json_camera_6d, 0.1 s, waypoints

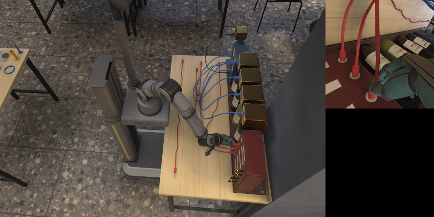R 380 195 1371, 87 46 20, 10 -55 83, 1, tips 15 35 105, 19 46 105, 5 50 108. Base. Camera 1476, -5 -52 -85
{"arm": {"position": [0.380, 0.195, 1.371], "rotation": [-0.491, 0.701, 0.518, 0.099, -0.546, 0.832], "gripper": 0.001, "thumb": [0.015, 0.035, 0.105], "index": [0.019, 0.046, 0.105], "middle": [0.005, 0.050, 0.108]}, "base": [0.000, 0.000, 0.000]}

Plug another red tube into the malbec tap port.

{"arm": {"position": [0.375, 0.195, 1.373], "rotation": [-0.498, 0.696, 0.518, 0.102, -0.546, 0.832], "gripper": 0.000, "thumb": [0.018, 0.073, 0.080], "index": [0.015, 0.021, 0.091], "middle": [0.004, 0.032, 0.098]}, "base": [0.000, 0.000, 0.000]}
